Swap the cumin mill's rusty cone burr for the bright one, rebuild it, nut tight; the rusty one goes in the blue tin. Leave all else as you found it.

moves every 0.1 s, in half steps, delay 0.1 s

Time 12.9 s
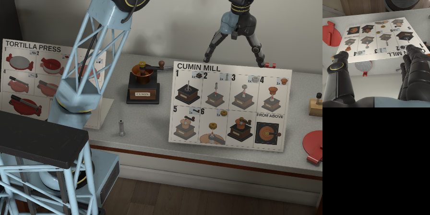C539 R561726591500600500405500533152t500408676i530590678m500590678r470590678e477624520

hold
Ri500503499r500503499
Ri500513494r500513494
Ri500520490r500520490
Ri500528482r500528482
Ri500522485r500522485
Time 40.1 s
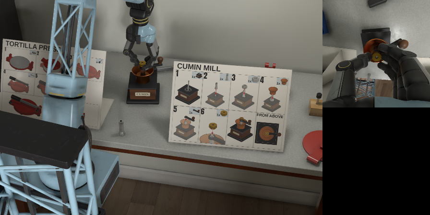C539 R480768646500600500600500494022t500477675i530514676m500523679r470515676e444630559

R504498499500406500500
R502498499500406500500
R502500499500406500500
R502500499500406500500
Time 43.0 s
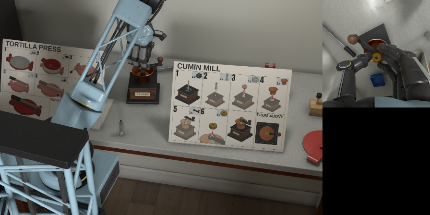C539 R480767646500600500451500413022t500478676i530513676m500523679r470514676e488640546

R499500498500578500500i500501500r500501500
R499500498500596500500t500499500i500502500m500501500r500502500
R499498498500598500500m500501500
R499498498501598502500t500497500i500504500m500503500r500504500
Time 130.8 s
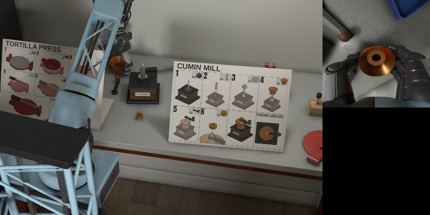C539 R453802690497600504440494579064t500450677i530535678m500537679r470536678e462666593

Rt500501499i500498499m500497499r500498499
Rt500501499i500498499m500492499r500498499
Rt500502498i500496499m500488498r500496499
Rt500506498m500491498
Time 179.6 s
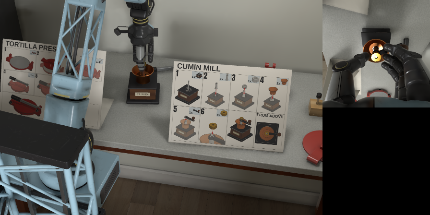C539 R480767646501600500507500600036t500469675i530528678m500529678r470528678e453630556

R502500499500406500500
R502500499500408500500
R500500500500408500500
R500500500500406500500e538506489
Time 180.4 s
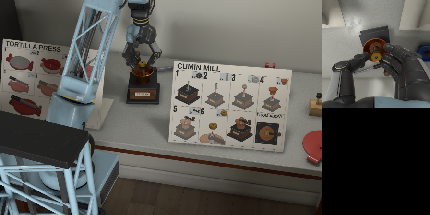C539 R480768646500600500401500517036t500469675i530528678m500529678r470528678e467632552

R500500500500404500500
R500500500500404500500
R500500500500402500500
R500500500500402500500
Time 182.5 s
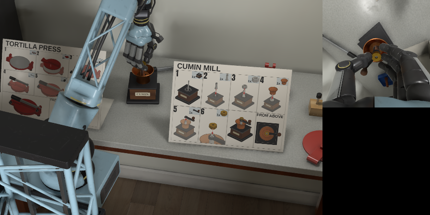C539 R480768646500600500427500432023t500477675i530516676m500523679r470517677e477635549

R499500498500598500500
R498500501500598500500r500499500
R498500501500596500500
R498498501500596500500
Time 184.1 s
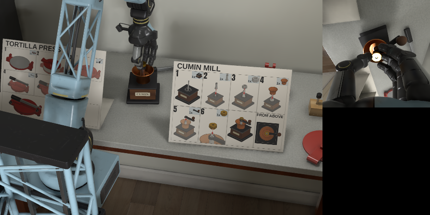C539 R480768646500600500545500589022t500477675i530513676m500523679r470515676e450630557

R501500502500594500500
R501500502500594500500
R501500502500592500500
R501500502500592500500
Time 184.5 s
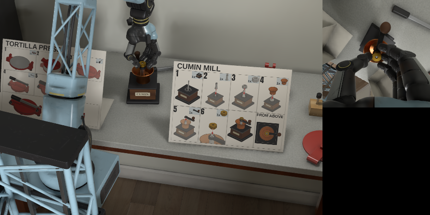C539 R480768646500600500592500540022t500478675i530513676m500523679r470515676e444631560

R501500502500594500500m500488497r500499500
R502500499500594500500
R502500499500594500500
R502500499500592500500
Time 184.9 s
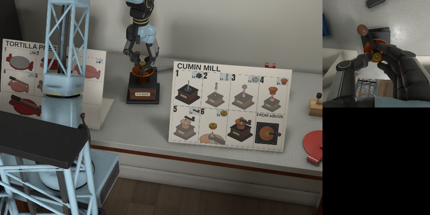C539 R480768646500600500596500473022t500478675i530513676m500523679r470514676e438631562

R500500500500594500500
R500500500500596500500
R500500500500584500500
R499500498500550500500
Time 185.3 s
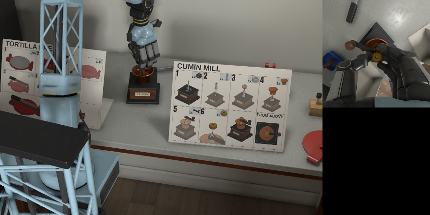C539 R480768646500600500557500418022t500478675i530513676m500523679r470514676e431632564

hold
hold
Ri500499500m500489497
R499500498500492500500t500504499m500495499
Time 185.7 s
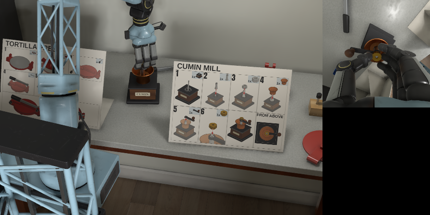C539 R480768646500600500537500407022t500478675i530513676m500523679r470514676e429633565

R499500498500460500500t500499500i500501500m500500501
R499500498500424500500m500501500r500501500
R502500499500408500500t500499500i500502500
R502500499500406500500i500502500m500501499r500502500
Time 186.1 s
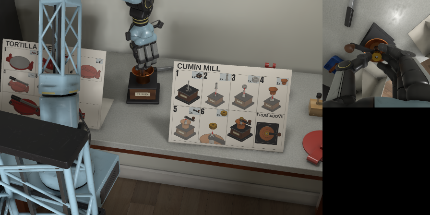C539 R480768646500600500561500421025t500476676i530513676m500524680r470514676e431632564

R500498500500406500500t500499499i500503500m500502499r500503500
R500498500500406500500t500494499i500507500m500505499r500508500
R500500500500406500500t500492499i500512501r500511501
R500500500500408500500t500493500m500502499
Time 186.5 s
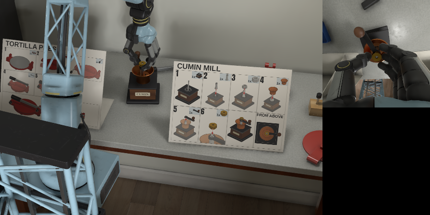C539 R480767646500600500598500478029t500474675i530516676m500526679r470517676e438631562

R500500500500408500500t500497501i500508502r500506502
R500498500500406500500t500501501i500504501r500503501
R502498499500406500500
R500500500500408500500r500501500
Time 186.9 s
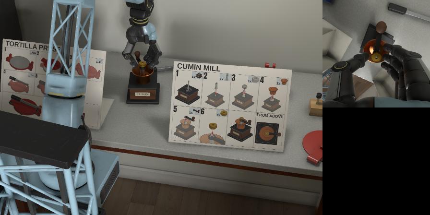C539 R480768646500600500593500537037t500468675i530527678m500528678r470527678e444631560

R500500500500408500500
R500500500500406500500
R501500498500406500500
R499500498500408500500
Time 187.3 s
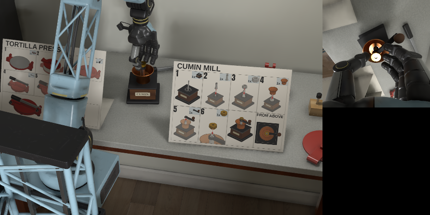C539 R480768646501600500540500592035t500470676i530528678m500528678r470528678e450630557

R500500500500408500500
R500500500500406500500
R502500499500406500500
R500498500500408500500
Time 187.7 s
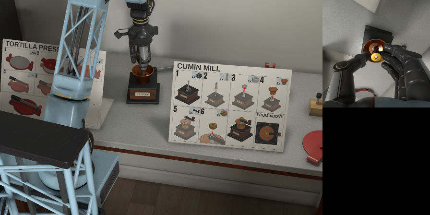C539 R480768646500600500473500596035t500470676i530528678m500528678r470528678e456630555

R500500500500408500500
R500500500500406500500
R502500499500406500500
R502500499500406500500
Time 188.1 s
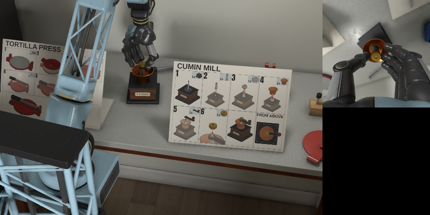C539 R480768646500600500418500557035t500470676i530528678m500528678r470528678e462631553

R500500500500406500500
R500500500500404500500
R500500500499404498500e542510488
R500500500500404500500
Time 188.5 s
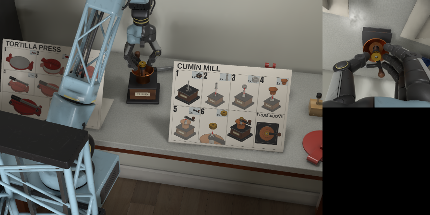C539 R480768646500600500400500491035t500470676i530528678m500528678r470528678e470633551

R502500499500402500500
R502500499500402500500
R499500498500412500500
R500500500500448500500
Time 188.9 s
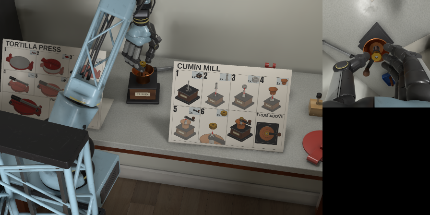C539 R480767646500600500431500427035t500470676i530528678m500528678r470528678e479635549

R500500500500482500500
hold
hold
Rt500502500i500498500m500498500r500498500
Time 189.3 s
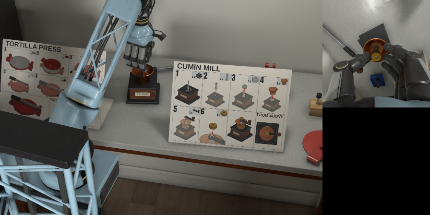C539 R480768646500600500450500413035t500470676i530528678m500528678r470528678e482637548

Rt500505500i500494500m500495500r500494500
R500500500500502500500t500505500i500491500m500492500r500491500
R500500500t500505500i500495500m500496500r500495500
R500500500500502500500t500505500i500495500m500495500r500495500
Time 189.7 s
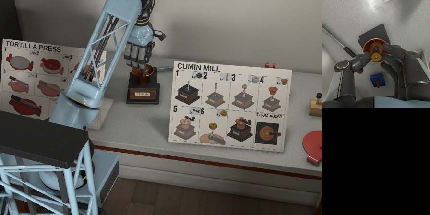C539 R480768646500600500450500414028t500473676i530523678m500524678r470523678e482637548

Rt500501500i500499500m500499500r500499500
R500500500500502500500t500504498i500498499m500497499r500498499
R500500500500508500500t500508496i500496498m500495498r500497498
R498500501500540500500t500511496i500495498m500493498r500495498
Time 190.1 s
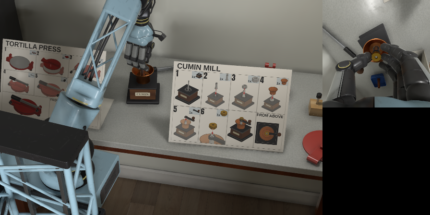C539 R480768646500600500449500414025t500475676i530519678m500523678r470519678e481637549

R498498501500576500500
R498498499502594499500
R498498499502598499500m500492498
R498498499500598500500i500499500r500499500
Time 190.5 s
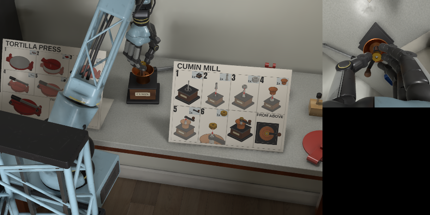C539 R480768646500600500416500446023t500477675i530515676m500523678r470515676e476634550

R498498501500598500500t500510497
R498498501500598500500i500499500
R498498501501596502500m500491497r500499500
R498498501501594502500i500499500
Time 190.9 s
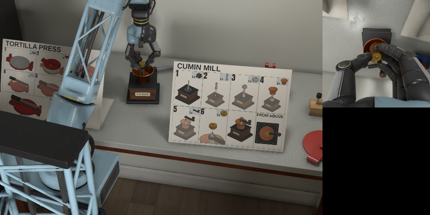C539 R480768646500600500401500514022t500477675i530514676m500523678r470514676e468632552

R498498501500594500500
R496498501500594500500
R499498502500594500500
R499498502500594500500
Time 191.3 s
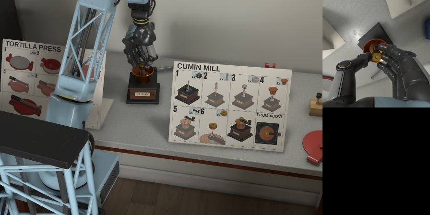C539 R480768646500600500433500574022t500477675i530513676m500523678r470513676e461631554

R499498502500594500500
R499498502500594500500
R499498502500594500500
R499498502500594500500
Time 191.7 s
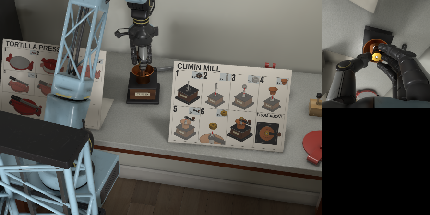C539 R480768646500600500495500600022t500477676i530513676m500523678r470513676e455630556

R501498502500594500500
R501498502500594500500
R501498502500594500500
R501498502500594500500
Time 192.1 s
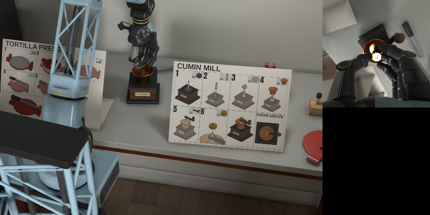C539 R480768646500600500560500580022t500477675i530513676m500523678r470513676e449630558

R501498502500594500500
R501498502500594500500
R502498501500594500500
R502500499500594500500
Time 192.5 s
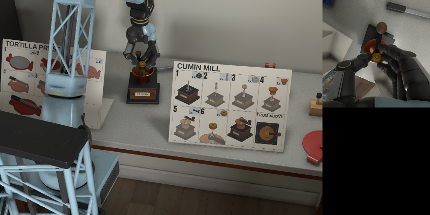C539 R480768646500600500597500524023t500478675i530513676m500523678r470513676e443631560

R502500499500594500500
R502500499500594500500
R502500499500594500500m500489497r500499500
R502500499500594500500
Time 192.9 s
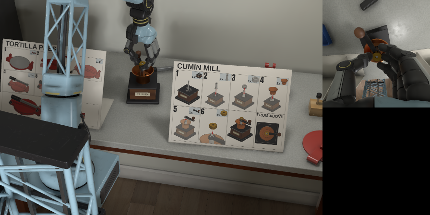C539 R480768646500600500590500457023t500478675i530513676m500524678r470513676e436631562

R502500499500596500500
R502500499500584500500i500499500
R501500498500550500500
hold
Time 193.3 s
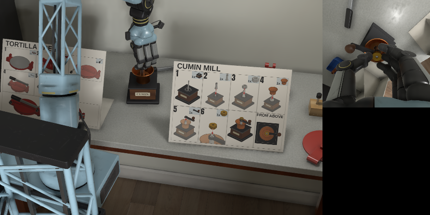C539 R480767646500600501544501410023t500478675i530513676m500524679r470513676e430633565

R501500498
hold
Rt500506498m500492498
Rt500501500m500498500
Rt500499500i500501500m500501500
R501500498498498501500r500501500
R502494499498486501500t500499500i500502500m500501500r500502500
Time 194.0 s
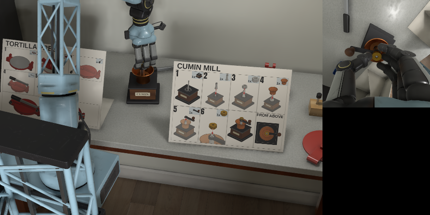C539 R480767646500600501538501407025t500477676i530512676m500524679r470513676e429633565

R500478500500452500500i500502500m500501500
R500464500502420499500t500497499i500504500m500504500r500505500
R499456498502406499500t500493499i500512501m500507499r500512501
R500458500500404500500t500490500i500516502m500509500r500516502
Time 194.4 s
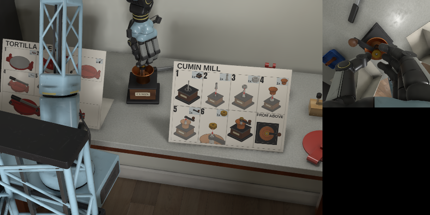C539 R480762646500600501571500430029t500474676i530516676m500527679r470516676e432631562

R501468502500406500500t500488501i500517502m500510500r500517502
R502486499500408500500t500487501i500516501m500511500r500515501
R500498500500422500500t500487500i500514500m500512499r500514500
R500500500500458500500t500488500i500513500m500511500r500513500
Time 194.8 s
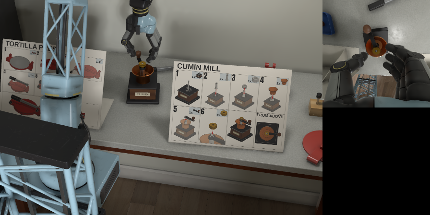C539 R480757646500600500600500490054t500462676i530535678m500539678r470535678e437628557

R500500500500488500500t500492500m500507500
Rm500502500
hold
Rt500498500i500503501m500501500r500503501
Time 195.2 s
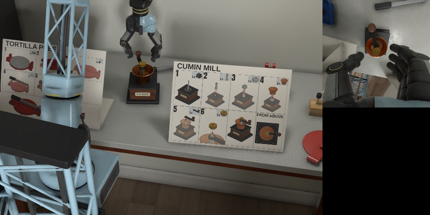C539 R480757646500600500600500502071t500453676i530545678m500546678r470545678e439628556

Rt500489503i500517502m500510502r500517502
Rt500473504i500541500m500525503r500537500
Rt500464502i500562488m500537501r500560488
Rt500468499i500560478m500534498r500554484
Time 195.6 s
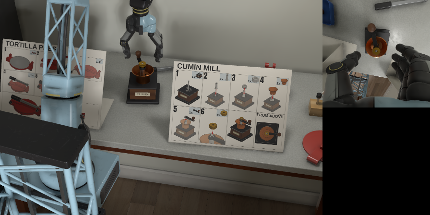C539 R480757646500600500600500501102t500437680i530572681m500562681r470570680e439628556

Rt500480497i500540479r500542480
Rt500487496i500518487r500522486
Ri500508494m500503499r500512491
hold
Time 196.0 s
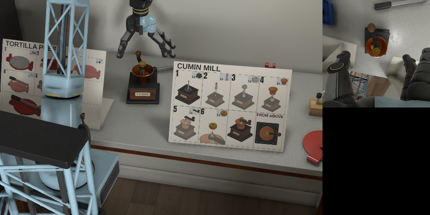C539 R480757646500600500600500501152t500412678i530622660m500589679r470620661e439628556

Rt500500499m500498500
Rt500505500m500494500
Rt500509500m500491500
Rt500510499m500490499
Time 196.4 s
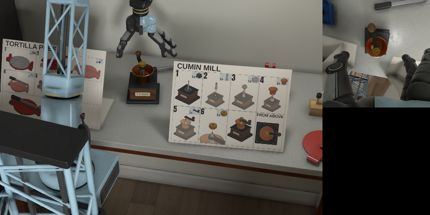C539 R480757646500600500600500501151t500412676i530625657m500585679r470625657e439628556

Rt500510499m500490499
Rt500509499m500490499
Rt500507500m500490500
Rt500506500m500489500
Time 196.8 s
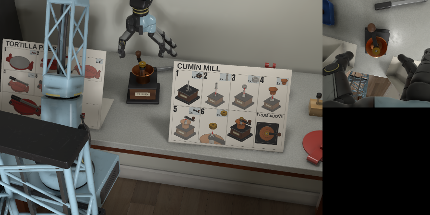C539 R480757646500600500600500501129t500422676i530625657m500574678r470625657e439628556

Rt500506500m500489500
Rt500507500m500488500
Rt500508500m500489500
Rt500508500m500488500
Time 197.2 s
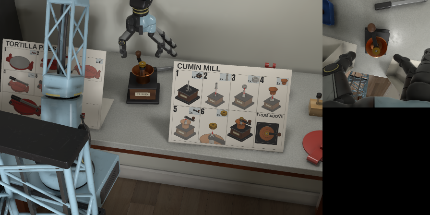C539 R480757646500600500600500501106t500430676i530625657m500559678r470625657e439628556

Rt500509500m500488500
Rt500509500m500488500
Rt500509500m500488500
Rt500509500m500488500
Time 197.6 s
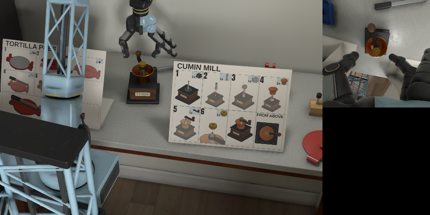C539 R480757646500600500600500501083t500439676i530625657m500545678r470625657e439628556

Rt500509500m500488500
Rt500509500m500488500
Rt500510500m500495500
Rt500511500m500495500
